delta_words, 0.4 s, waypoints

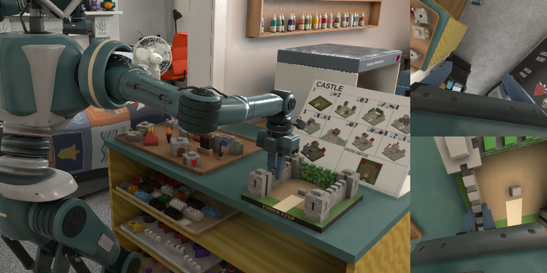R 208 467 1028, 1 100 1, 73 0 -68, 16. L -493 220 1604, 0 100 0, -93 0 38, 110. Base. Camera 1322, 1 33 94, 100 -2 0

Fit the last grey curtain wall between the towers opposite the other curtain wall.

R tipaway 0 open 10 L right 0 B501500500
